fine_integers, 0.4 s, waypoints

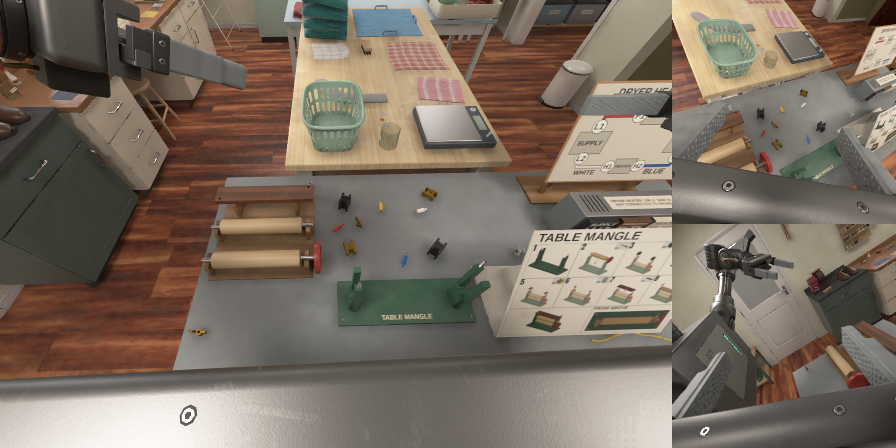R 325 -302 544, 14 99 -7, 94 -16 -31, 110. L 413 129 565, 61 -55 -57, -61 -78 9, 110. Base. Camera 121 -3 693, 56 -3 -83, -5 -100 0
32492,-30186,54416,-14871,-9264,-10505,11000,41258,12925,56500,23753,-7592,11920,11000,0,0,0

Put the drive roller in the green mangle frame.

32503,-30219,54407,-14868,-9264,-10501,11000,44056,13301,48320,25302,-2210,9146,11000,-1,0,0
